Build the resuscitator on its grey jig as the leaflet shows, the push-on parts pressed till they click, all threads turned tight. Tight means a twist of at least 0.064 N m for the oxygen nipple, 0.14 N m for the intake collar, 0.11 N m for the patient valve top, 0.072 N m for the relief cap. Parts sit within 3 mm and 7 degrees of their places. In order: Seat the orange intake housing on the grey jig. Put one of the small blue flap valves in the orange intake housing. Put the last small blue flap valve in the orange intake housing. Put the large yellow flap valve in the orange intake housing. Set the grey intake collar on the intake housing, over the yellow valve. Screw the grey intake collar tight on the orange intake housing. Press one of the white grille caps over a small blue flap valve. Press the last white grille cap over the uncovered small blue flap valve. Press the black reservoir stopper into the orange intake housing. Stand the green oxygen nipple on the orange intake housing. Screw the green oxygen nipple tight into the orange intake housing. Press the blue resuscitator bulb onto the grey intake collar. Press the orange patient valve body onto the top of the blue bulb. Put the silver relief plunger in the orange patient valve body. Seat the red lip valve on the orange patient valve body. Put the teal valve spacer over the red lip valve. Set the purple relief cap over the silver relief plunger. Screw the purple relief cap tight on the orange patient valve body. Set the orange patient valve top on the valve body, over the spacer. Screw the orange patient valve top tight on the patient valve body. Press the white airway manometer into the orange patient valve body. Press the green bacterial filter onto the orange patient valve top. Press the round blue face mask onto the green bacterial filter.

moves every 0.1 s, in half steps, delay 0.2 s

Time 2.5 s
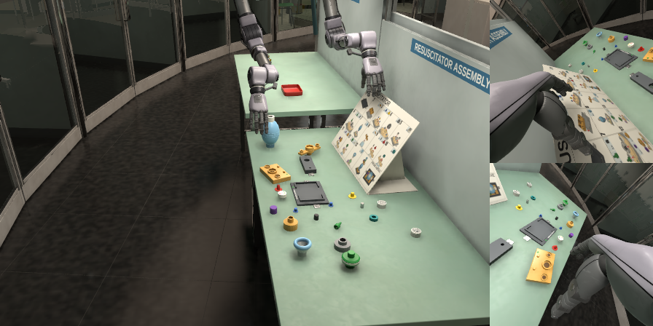C527 R516678689500600500507500400096t515488623i526605624m505606625r484606622l460602603e506601788 L632649718500600500493500600096t515512623i526395624m505394625r484394622l460398603e613611820

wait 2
Lr501511501l500502501
Lr504542494l505524507
Lr505563467l511553495
Lr504551447l512561467
Lr501523457l507539453
Lr500504479l502511465
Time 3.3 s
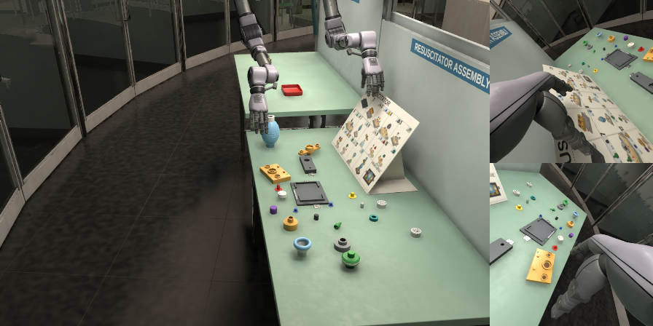C527 R516678689500600500507500400096t515488623i526605624m505606625r484606622l460602603e506601788 L632649718500600500493500600096t515512623i526395624m505394625r488437614l466425610e613611820

Lr500501493l499498485
Lr500500495l500499494
R487496499498502501500 L496506509500504500500t500497501i500503501m500504500
R468490499494504502500 L490514525500512500500t500493501i499507501m500507500r500499498
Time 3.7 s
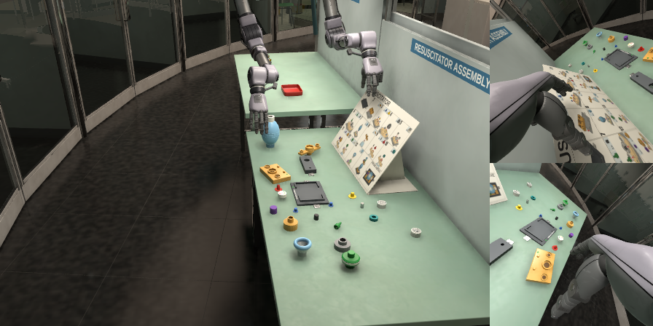C527 R516678689500600500507500400096t515488623i526605624m505606625r484606622l460602603e506601788 L632649718500600500493500600096t515512623i526395624m505394625r489461570l473462563e613611820

R446484501490506504500 L483524544500520500500t500490501i499510501m500510500
R430476502486508504500 L478530559500524500500t500489501i499510500m500511500
R417466503483510506500 L474536571500530500500t500490500i499510500m500511500
R411458509481510507500 L471542578500536500500t500489500i499510500m500511500
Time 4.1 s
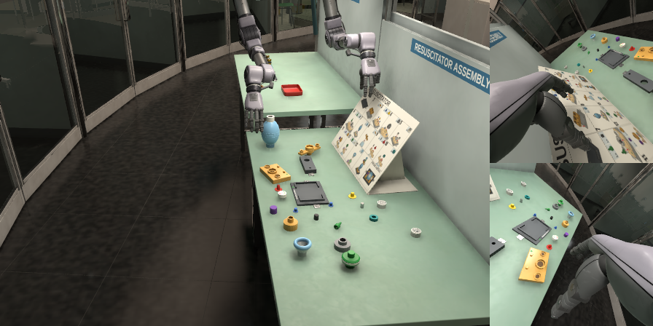C527 R509676688499600496505496400096t515488623i526605624m505606625r484606622l460602603e504604791 L630652723500600500501500600089t515505624i525402626m505401625r489460566l473463560e613612826

R410450515480508510500 L470546583501538502500t500490500i499510500m500506500
R410442519479508511500 L469546586501538502500t500485500m500508499r500500498l500500499
R418438524479506511500 L468544584500536500500t499500500i500499500m500501500r500500499l500500499
R425432527479504511500 L470544583500536500500t500500499i500501500m500503500r500501500l500499500
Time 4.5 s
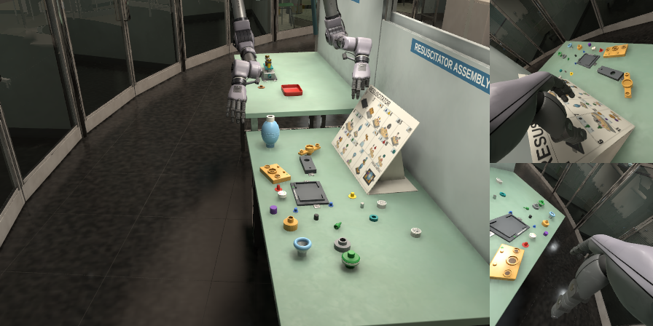C527 R490666690492598482498482402096t515488623i526605624m505606625r484606622l460602603e495610801 L623660740500600500527500596063t515492625i524415626m505414625r489460566l473463560e616612842

R431424530479504511500 L468546584501536502500t500503500r500500501l500500501
R437418535479502511500 L468544584501538502500
R446416539479500511500 L470544583501538502500
R456414540479498511500 L470544583500536500500
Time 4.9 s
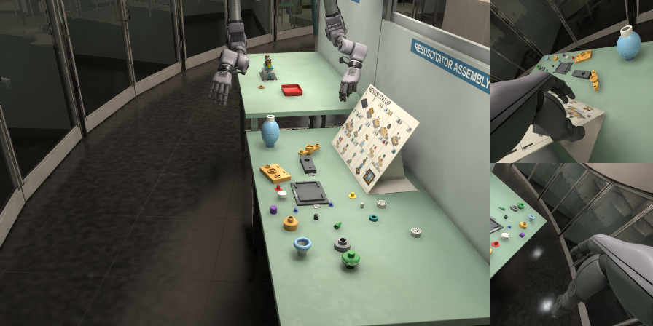C527 R472651695483593467497466406096t515488623i526605624m505606625r484606622l460602603e486614814 L616670759500600500552500585057t515489624i524417626m505417625r489460566l473462559e618609857

R464410544479498511500 L468546584500538500500
R471408547480496510500 L468546584501538502500
R482408547480494510500 L470544583500536500500
R489404550480494510500 L468544584500538500500
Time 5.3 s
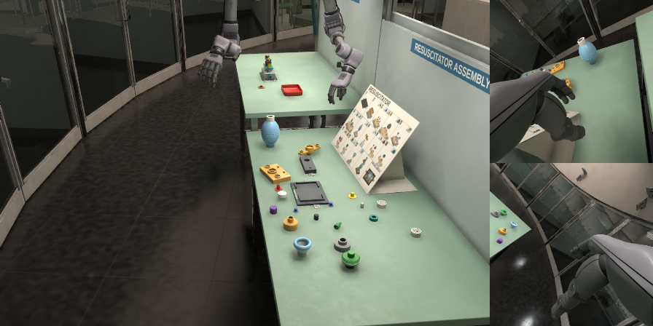C527 R462631704476584452501451413096t515488623i526605624m505606625r484606622l460602603e477615828 L609680778500600499575500566056t515489625i524418626m505418625r489460566l473463560e617606867

R494408551482494509500 L467544585503538501500
R500414548484492508500 L470544583502538499500
R505428542485492507500 L470544583500536500500
R506440536487494506500 L470544583500536500500
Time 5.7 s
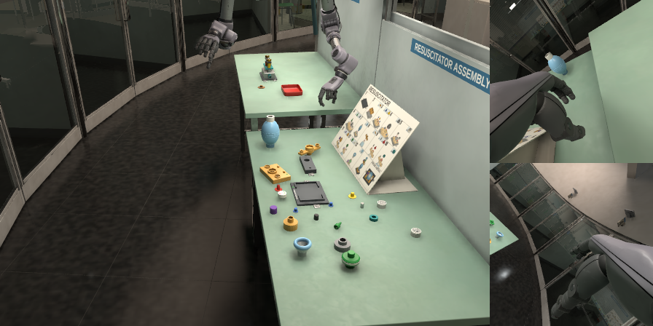C527 R459609714473575439509439421096t515488623i526605624m505606625r484606622l460602603e468613839 L602690797500600500590500543056t515489625i524418626m505418625r489460566l473463560e613604874

R507450529490494504500 L471542580500536500500
R506460525492494503500 L468542577500536500500
R504476514 L473538569502532499500
R501492509 L474550583504528500500t503495500i500497500
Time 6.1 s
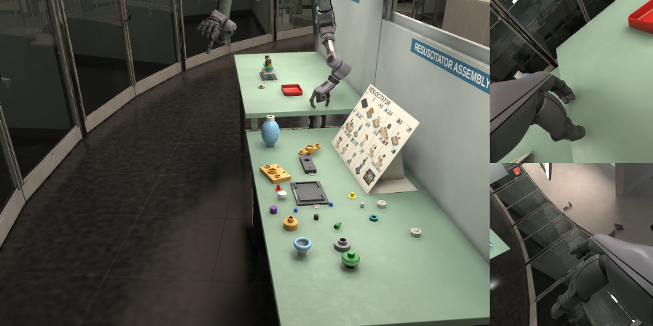C527 R460595722474567431516432428096t515488623i526605624m505606625r484606622l460602603e462610847 L596700815500600499599500516056t515489625i524418626m505418625r489460566l473463560e606604878

R495500508500500500500 L478558585506522498500t506489500i500499501m500503500r500500499l500500499
R495502508 L495502510501498502500t509476500i500501502m500506500r500500497l500500497
Lt511466498i500503502m500508500
L505506485500496500500t506472496i500506500r500500497l500500497
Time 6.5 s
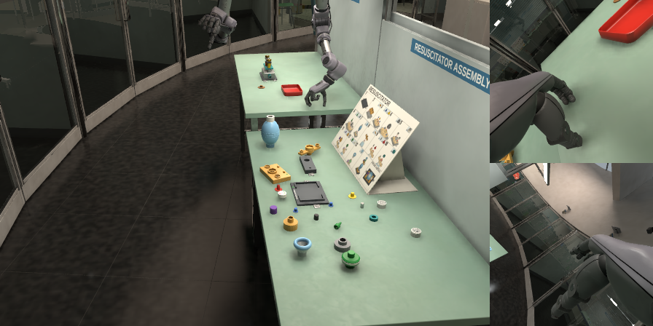C527 R462591723474565429517431430096t515488623i526605624m505606625r484606622l460602603e461609849 L591701822500600496600500496060t504499623i523427622m505422623r489460566l473463560e601602881

Lr500500497l500500498
R498500501 Ll500500498
L503502498t500499500i500501500r500500497l500500498
L503500498l500500498
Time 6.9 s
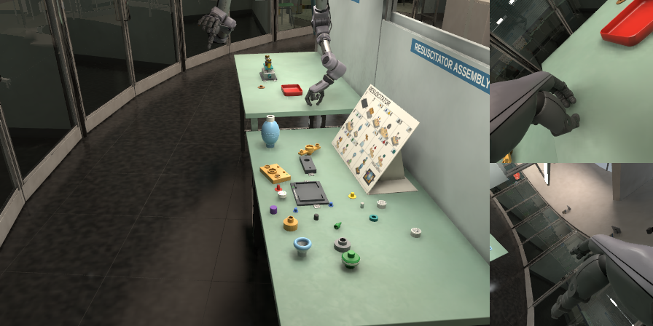C527 R461592724474565429518431430096t515488623i526605624m505606625r484606622l460602603e461610848 L591700822499600498600501500020t516465621i523430624m505429623r489460562l473463556e602603881

L501498497r500499497l500499498
Lt499517504i500496501m500496502r500501506l500500505
Lt499521504i501491501m500493502r500501506l500501505
Lt499521503i501489501m500490502l500500505
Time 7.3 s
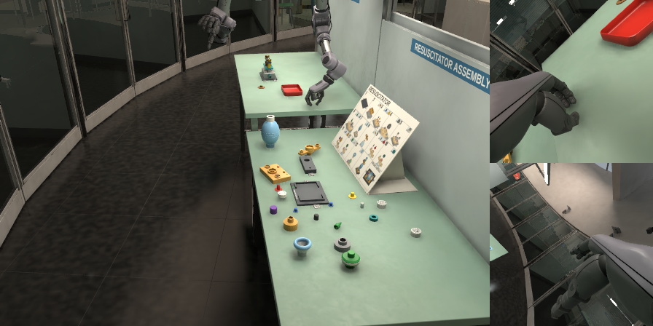C527 R461592724474566429517431430096t515488623i526605624m505606625r484606622l460602603e461610849 L591700822499600497600501500019t516464621i523430624m505429623r489459559l473462554e602603881

Lt499515501i501490501m500492501r500499503
Lt500512500i500495500m500495500
Lt500509500
hold
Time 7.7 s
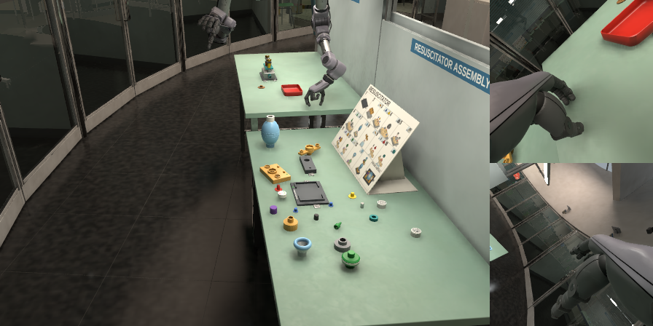C527 R461592724474565429517431430096t515488623i526605624m505606625r484606622l460602603e461610849 L591700822499600497600501500050t515485624i524419625m505420625r489460565l473462559e602603881

L501492502
L501472502
L499460510500502500500t500497500
L496464524500504500500t500496500
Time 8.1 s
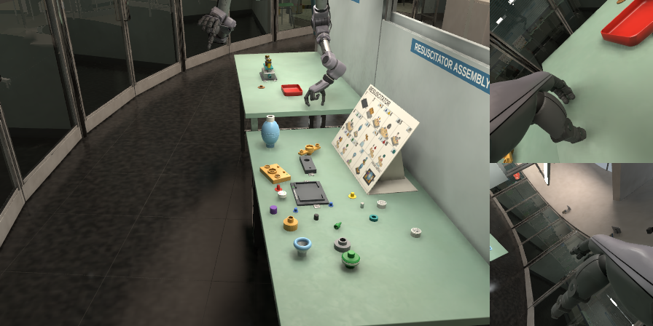C527 R461592724474566429517431430096t515488623i526605624m505606625r484606622l460602603e461610849 L591699822499600497600501500060t515493624i524417625m505418625r489460566l473462559e602602881

L495472537502506499500t500496500
L495484541502506499500
L497494533500504500500
L499498517500502500500
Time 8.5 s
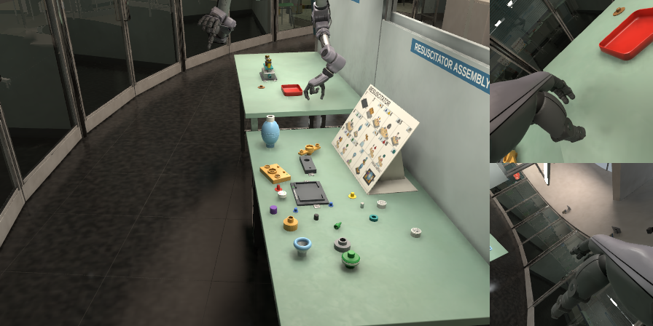C527 R461592724474566429517431430096t515488623i526605624m505606625r484606622l460602603e461610849 L591691827500600498600500497057t515490625i524417625m505418625r489460566l473462559e602598888

hold
L499500498
hold
hold
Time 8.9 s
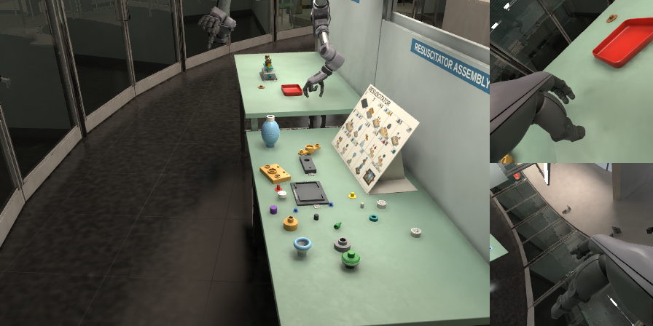C527 R461592724474566429517431430096t515488623i526605624m505606625r484606622l460602603e461610849 L590690831500600498600500495057t515489625i524417625m505418625r489460566l473462559e602595891

hold
B503499500
B507497500
B512495500
B518492499
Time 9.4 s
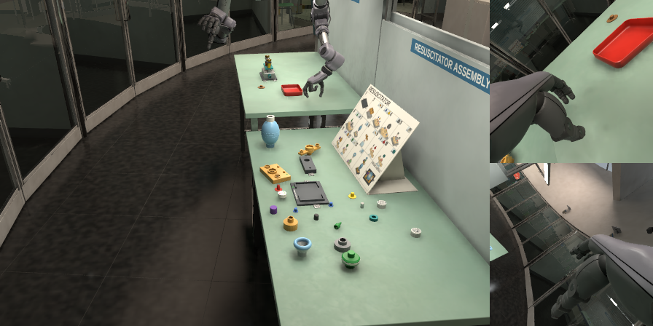C527 R461592724474566429517431430096t515488623i526605624m505606625r484606622l460602603e461610848 L590690831500600498600500495057t515489625i524417625m505418625r489460566l473462559e602596891

B524489499
B529487500
B533486500
B538484499
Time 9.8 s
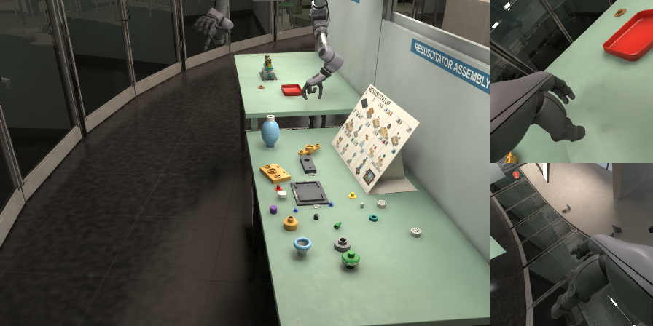C527 R457592715474565429517431430096t515488623i526605624m505606625r484606622l460602603e458610841 L587690821500600498600500495057t515489625i524417625m505418625r489460566l473462559e599596883

B543481499
B547479500
B550478500
L500500500 B554476499
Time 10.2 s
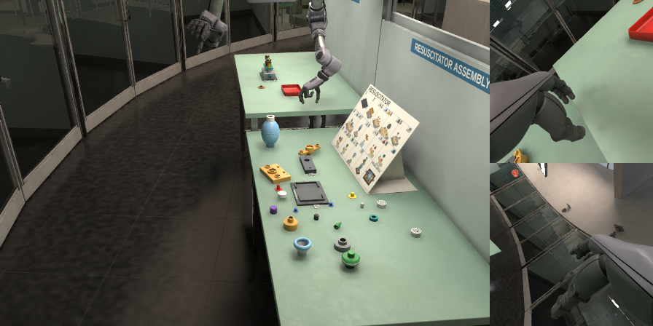C527 R451592697474565429517431430096t515488623i526605624m505606625r484606622l460602603e452610824 L580690803500600498600500495057t515489625i524417625m505418625r489460566l473462559e593596866

B558474499
B560473499
B562473499
B563472499
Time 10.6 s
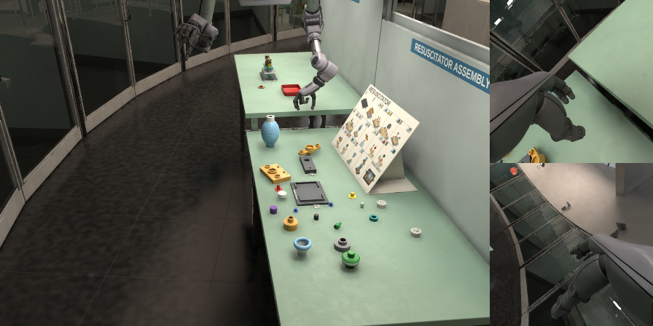C527 R441592672474565429517431430096t515488623i526605624m505606625r484606622l460602603e444610800 L571690778500600498600500495057t515489625i524417625m505418625r489460566l473462559e585595841

B566471499
B566471499
B565471499
B565471499
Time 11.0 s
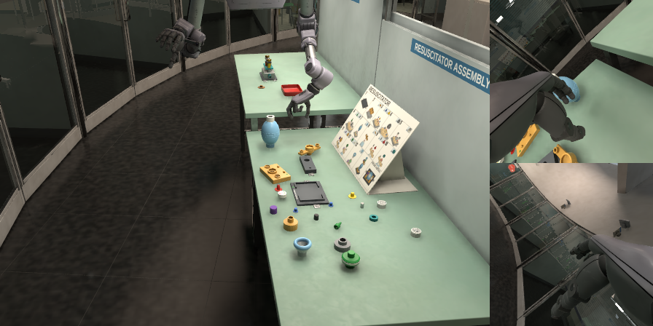C527 R430592642474565429517431430096t515488623i526605624m505606625r484606622l460602603e433610771 L560690748500600498600500494057t515489625i524417625m505418625r489460566l473462559e574595812

B565472499
B564472499
B564472499
B561473500
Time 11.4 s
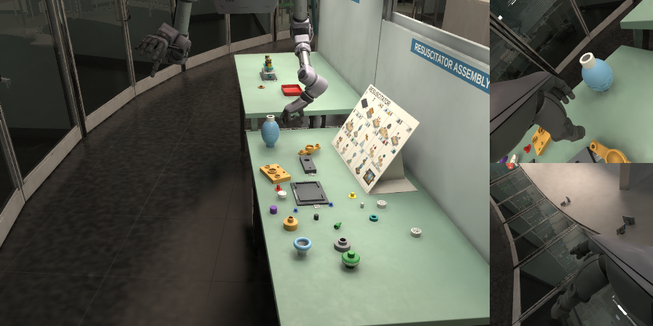C527 R419592613473566429517431430096t515488623i526605624m505606625r484606622l460602603e422610741 L550690719500600498600500494057t515489625i524417625m505418625r489460566l473462559e563596782

B558474500
B556475499
B552477499
B549478499
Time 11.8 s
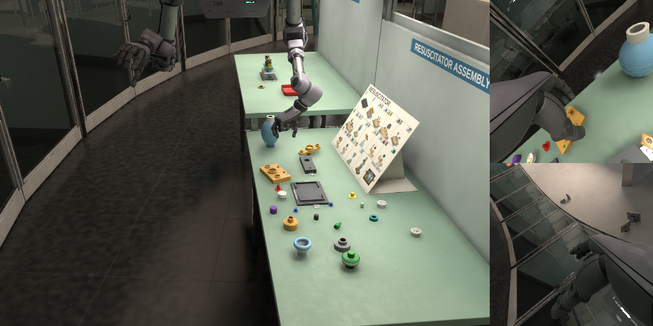C527 R409592586473565429517431430096t515488623i526605624m505606625r484606622l460602603e412610713 L539691691500600498600500494057t515489625i524417625m505418625r489460566l473462559e553596754

B545480499
B541482499
B536485500
B531486500
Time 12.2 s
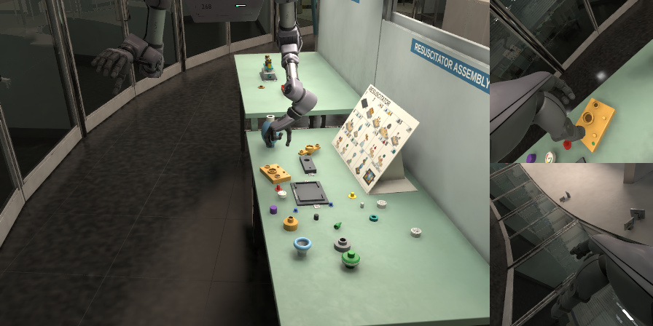C527 R400592564473565429516431430096t515488623i526605624m505606625r484606622l460602603e403610691 L531691669500600498600500493057t515489625i524417625m505418625r489460566l473462559e545596731

B526488500
B521491500
B516494500
B510496500
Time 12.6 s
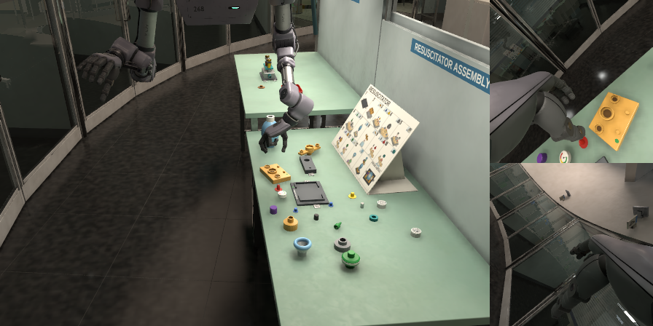C527 R395592551473565429516431430096t515488623i526605624m505606625r484606622l460602603e398610677 L526691656500600498600500493057t515489625i524417625m505418625r489460566l473462559e539596717

hold
hold
hold
hold
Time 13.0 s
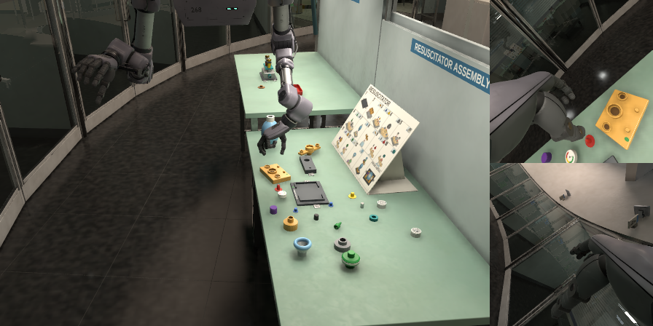C527 R394592547473565429516431430096t515488623i526605624m505606625r484606622l460602603e396610672 L525691652500600498600500493057t515489625i524417625m505418625r489460566l473462559e538596712

hold
hold
L499514510
L500532522500502500500
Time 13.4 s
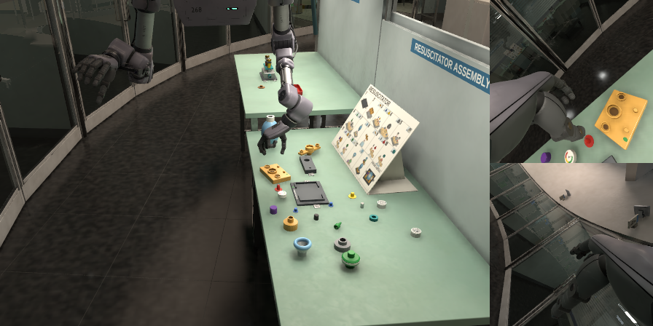C527 R394592547473566429516431430096t515488623i526605624m505606625r484606622l460602603e396610672 L525691652500600498600500493057t515489625i524417625m505418625r489460566l473462559e538596712

L500544531
L501552535502502499500
L500556538502502499500
L500554538
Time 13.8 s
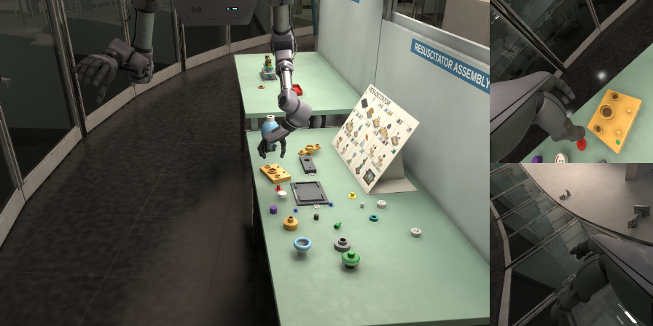C527 R394592547473566429516431430096t515488623i526605624m505606625r484606622l460602603e396610672 L525698657500600498600500492057t515489625i524417625m505418625r489460566l473462559e537596711

L501548535502502499500
L500538526
L500530519500502500500
L500520514
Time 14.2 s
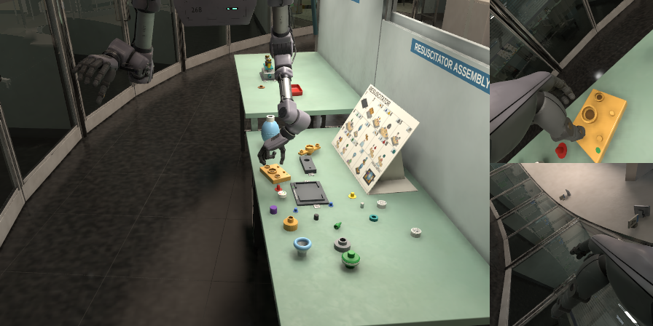C527 R394592547473566429516431430096t515488623i526605624m505606625r484606622l460602603e397610672 L525709665500600499600500491057t515489625i524417625m505418625r489460566l473462559e536598708

L500510507
hold
hold
hold
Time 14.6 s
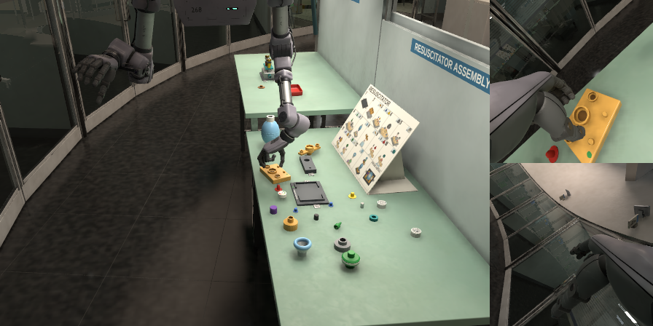C527 R394592547473566429516431430096t515488623i526605624m505606625r484606622l460602603e397610672 L525713667500600499600500490057t515489625i524417625m505418625r489460566l473462559e536600707

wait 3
L501512502t500497500i500504500m500503500
L499524503t500495500i500505500m500505500
L498526501i500505500m500505500
L497522499t500496500i500505500m500505500
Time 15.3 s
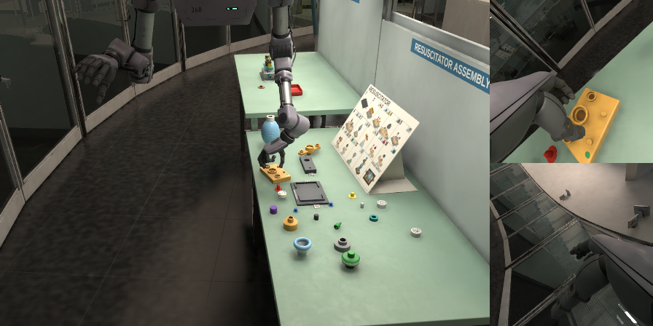C527 R394592547473566429516431430096t515488623i526605624m505606625r484606622l460602603e396610672 L525715668500600499600500490054t515488625i524419625m505419625r489460566l473462559e536600706

L498516501t500496500i500505500m500505500
L500510500t500496500i500505500m500505500
Lt500496500i500505500m500505500
L500504500t500496500i500505500m500505500
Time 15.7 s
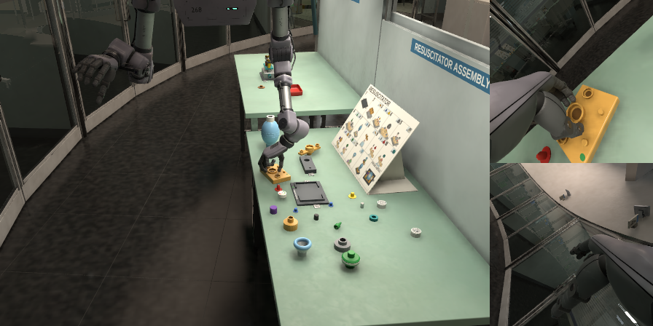C527 R394592547473566429516431430096t515488623i526605624m505606625r484606622l460602603e396610672 L525719668500600499600500490042t515483625i523425625m505426625r489460566l473462559e535603702

Lt500495500m500505500
Lt500494500i499505500m500501500
L502504499t500494500i499506500m500499500
Lt500498500i499506500
Li499507499
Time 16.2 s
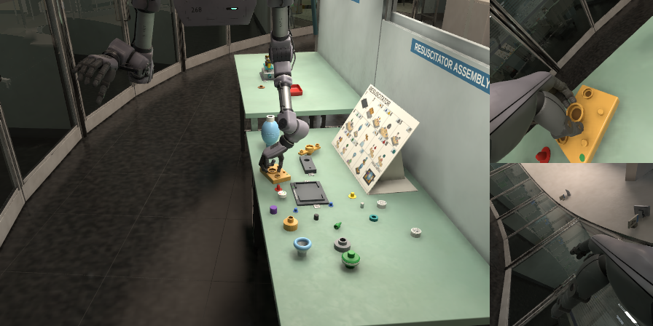C527 R394592547473566429516431430096t515488623i526605624m505606625r484606622l460602603e396610672 L525719668500600500600500490037t515481625i523428626m505430626r489460566l473462559e535603702

Li499508499
Li499508499
L502502499t501490498i500505499m500504499r500500499
L502498499t502477495i499511497m500509497r500500497l500500498
L502482499499498498500t503466490i499516495m500514495
L500466500500494500500t503466489i499518494m500514494r500500497l500500497
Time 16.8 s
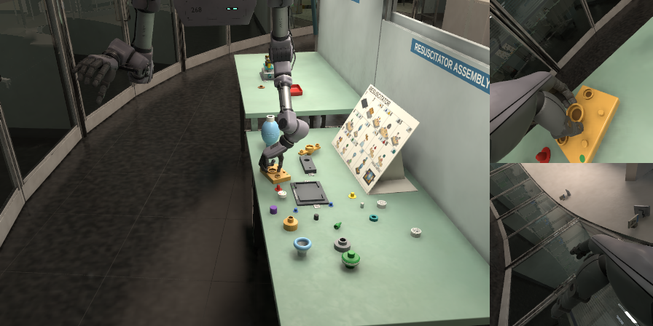C527 R394592547473566429516431430096t515488623i526605624m505606625r484606622l460602603e396610672 L525719668500600500600500491035t515481625i522431626m505431625r489460566l473462559e535603702

L500462500500484500500i499518494m500515494r500500497
L501462497500474500500l500500498
L500462496500468500500t505467489r500500497l500500498
L500460493500464500500r500500497l500500498
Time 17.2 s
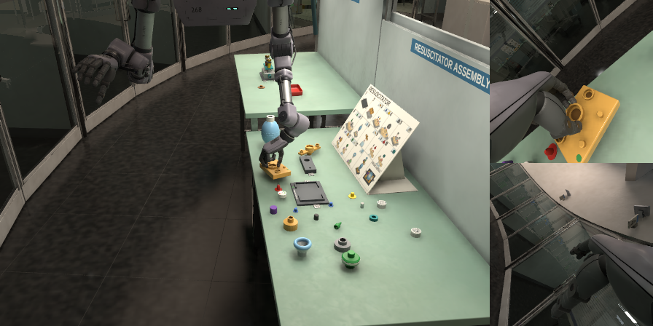C527 R394592547473566429516431430096t515488623i526605624m505606625r484606622l460602603e396610672 L525712668500600500600500499033t513479624i522432626m505431625r489460562l473462556e536599707

L501458487500462500500
L499460484500462500500r500499497l500499498
L500462481500464500500
L502462480498464501500
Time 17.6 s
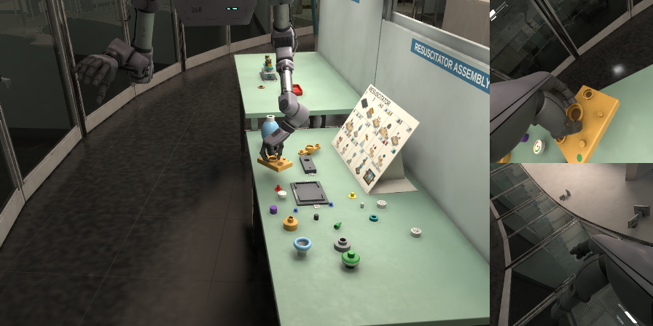C527 R394592547473566429516431430096t515488623i526605624m505606625r484606622l460602603e396610672 L525703665501600500596499527032t514479624i522432626m505431625r489460559l473462554e538592716

L504462476498462501500r500499499l500499498
L506466472500462500500
L507468470499464498500
L510470470499464498500
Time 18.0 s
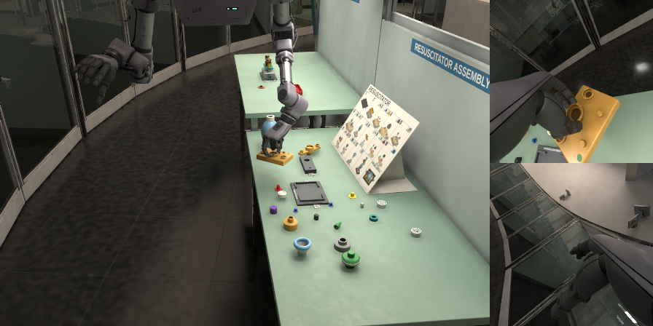C527 R394592547473566429516431430096t515488623i526605624m505606625r484606622l460602603e396610672 L526695661500600500585500553032t514479624i522432626m505431625r488458556l472461552e538586722

L511474469500462500500
L515476467500462500500
L517478463500462500500
L520482464500464500500
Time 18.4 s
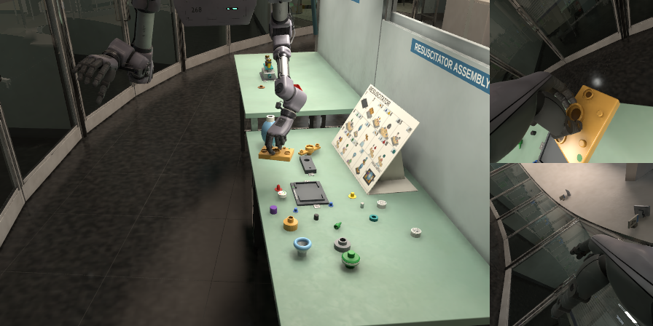C527 R394592547473566429516431430096t515488623i526605624m505606625r484606622l460602603e396610672 L528689654500600500566500575032t514479624i522432626m505431625r488458556l472461551e536583725

L521484465499464498500
L523488466499462498500
L526492467500462500500
L529494467500464500500
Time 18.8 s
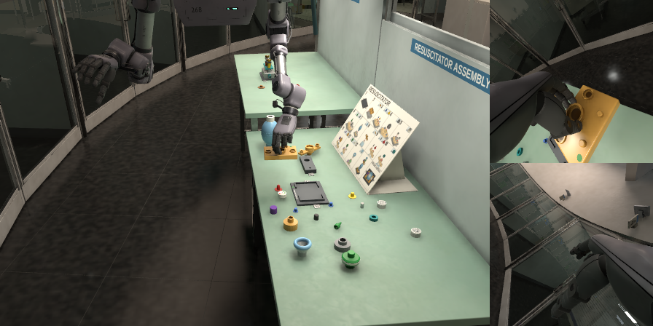C527 R394592547473566429516431430096t515488623i526605624m505606625r484606622l460602603e396610672 L532685646500600500542500591032t514479624i522432626m505431625r488458556l472461551e533582725

L530498469499464498500
L531502471501462497500
L532504472500462500500
L534508476500462500500
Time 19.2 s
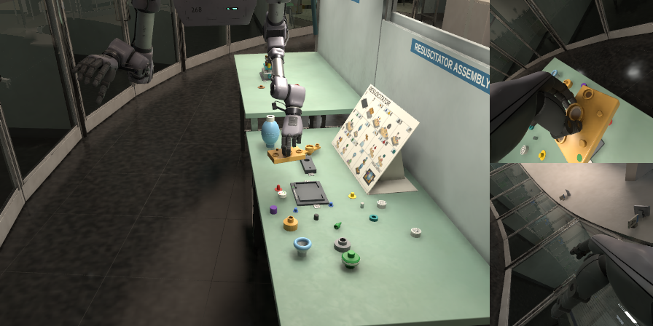C527 R394592547473566429516431430096t515488623i526605624m505606625r484606622l460602603e396610672 L539684639500600500515500599032t514479624i522432626m505431625r488458556l472461551e530585723

L537514479501462497500
L535516480501462497500
L535520480499462498500
L535522485500464500500
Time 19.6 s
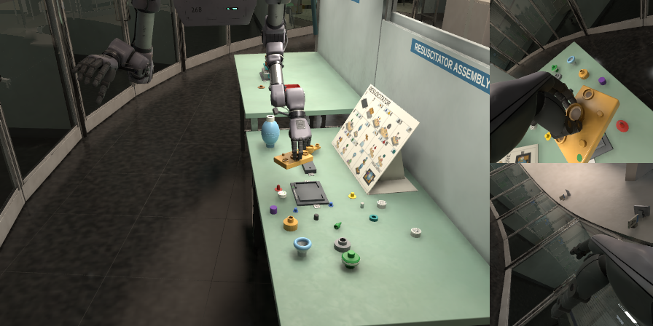C527 R394592547473566429516431430096t515488623i526605624m505606625r484606622l460602603e396610672 L547686633500600501486499599032t514479624i522432626m505431625r488458556l472461551e528589720

L534524486500462500500
L533526488499462498500
L530528491499462498500
L529532493500462500500
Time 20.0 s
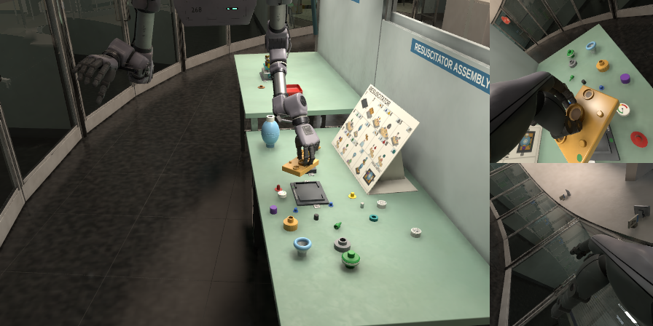C527 R394592547473566429516431430096t515488623i526605624m505606625r484606622l460602603e396610672 L554691630500600501459499591032t514479624i522432626m505431625r488458556l472461551e532593715

L526534496500462500500
L525536498500462500500
L521538499500462500500
L516538499500464500500
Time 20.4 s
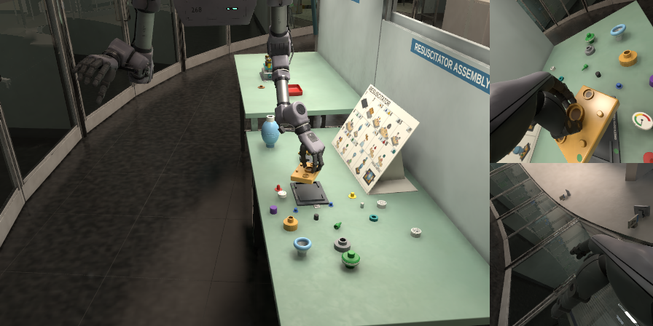C527 R394592547473566429516431430096t515488623i526605624m505606625r484606622l460602603e397610672 L560699629500600500435500576032t514479624i522432626m505431625r488458556l472461551e533598709

L510538501500466500500t506467489r500499499l500499500
L506534501500470500500
L503526501500476500500
L503520501500482500500
